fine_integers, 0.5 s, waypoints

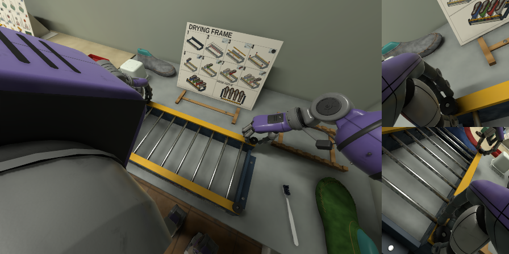R 449 17 91, 0 0 -100, -37 93 0, 28, tips 15 25 124, 24 68 126, 7 68 125, -10 42 59. L 325 474 90, 0 0 -100, -88 -47 0, 27, tips 14 -26 124, 24 -68 126, 6 -68 125, -10 -42 58. Base. Head 40 57. Camera 123 45 539, 41 35 -84, 65 -76 0
44901,1741,9130,-5862,30852,5,2781,1506,2501,12445,2408,6778,12587,692,6786,12512,-1010,4249,5881,32502,47372,8969,26938,-16077,21,2683,1429,-2575,12441,2446,-6766,12586,594,-6751,12516,-986,-4167,5848,0,0,0,7014,10007

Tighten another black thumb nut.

44920,1826,9096,-16407,26824,50,2595,1498,2641,12445,2443,6752,12585,690,6808,12511,-1010,4078,6470,32601,47389,8962,30890,-5757,-18,2593,1455,-2608,12443,2345,-6764,12585,594,-6701,12508,-987,-4056,6394,-80,11,2,7011,10007
